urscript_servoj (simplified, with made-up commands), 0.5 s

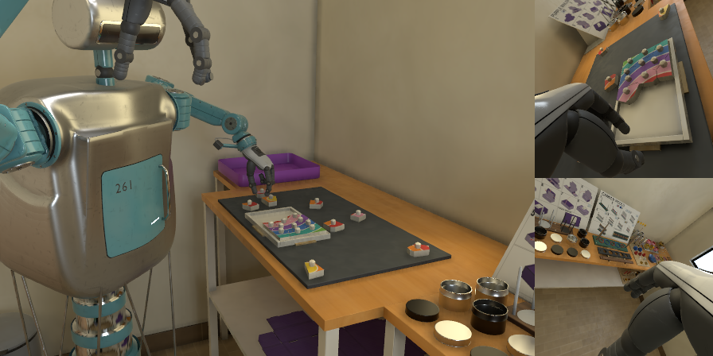R joints 123 53 -55 93 83 -115 36, 467 -322 474, 0 0 -100, 100 0 0, 96, tips 15 -12 123, 21 106 124, 4 106 125. L joints 91 140 -105 137 91 -35 -19, 228 460 84, 1 0 -100, -99 17 -1, 17, tips 15 -25 124, 15 -69 126, 7 -45 73. Torso joints 270. Base. Camera 810 -779 496, -40 88 -26, 91 41 0
right: servoj([2.1459, 0.9186, -0.9612, 1.6250, 1.4461, -2.0009, 0.6370])
right: rq_move(0)
right: set_thumb([0.015, -0.012, 0.123])
right: set_index([0.021, 0.106, 0.124])
right: set_middle([0.004, 0.106, 0.125])
left: servoj([1.5858, 2.4382, -1.8353, 2.3920, 1.5876, -0.6161, -0.3330])
left: rq_move(211)
left: set_thumb([0.015, -0.025, 0.124])
left: set_index([0.015, -0.069, 0.126])
left: set_middle([0.007, -0.045, 0.073])
set_torso([0.270])
set_base([0.000, 0.000, 0.0000])

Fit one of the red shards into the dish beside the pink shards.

right: servoj([2.1481, 0.9176, -0.9610, 1.6226, 1.4456, -2.0021, 0.6353])
left: servoj([1.4176, 2.5616, -1.9400, 2.3707, 1.5816, -0.3776, -0.3252])
left: rq_move(212)
left: set_middle([0.007, -0.044, 0.074])
set_base([0.000, 0.000, -0.0001])
